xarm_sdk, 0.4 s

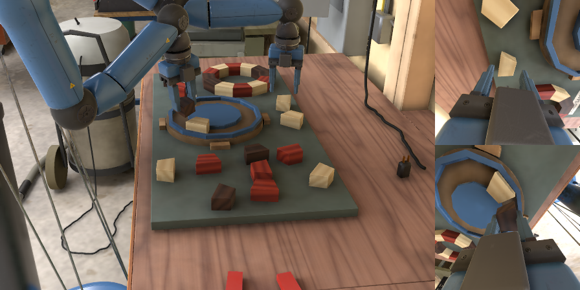R 397 51 110, 8 7 -99, -86 -49 -11, 38. L 691 172 88, 0 0 -100, -96 29 0, 57. Base. Camera 358 -1186 657, 9 87 -48, 99 -10 -1
right.set_servo_cartesian([396.6, 50.7, 110.1, -173.8, 1.2, -60.3])
right.set_gripper_position(346)
left.set_servo_cartesian([690.7, 171.9, 88.3, 179.7, 0.0, -106.8])
left.set_gripper_position(518)
base.move(0.0, 0.0, 0.0)

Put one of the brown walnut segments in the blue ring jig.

right.set_servo_cartesian([396.2, 50.4, 107.5, -174.1, 0.9, -60.3])
right.set_gripper_position(261)
left.set_servo_cartesian([692.1, 172.6, 88.0, 180.0, 0.0, -107.3])
base.move(0.0, -0.1, 0.0)
